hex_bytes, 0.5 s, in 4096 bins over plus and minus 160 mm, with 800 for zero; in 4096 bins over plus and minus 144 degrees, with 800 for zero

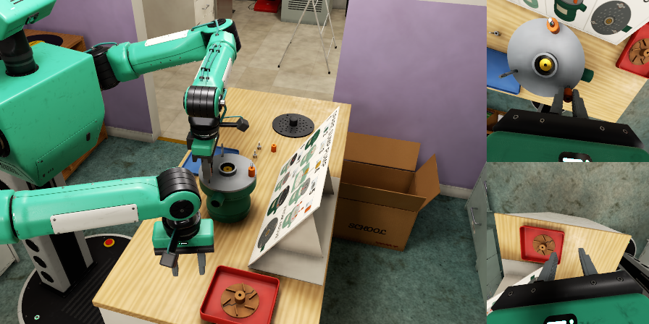R -108 694 516, 1 100 0, -100 1 -7, 42. L -88 688 816, 0 100 0, -13 0 -99, 17. Base. Camera 873, 0 63 78, 100 -1 0

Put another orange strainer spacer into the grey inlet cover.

8008008008008008009D58007FF89E800800800FF0800800800
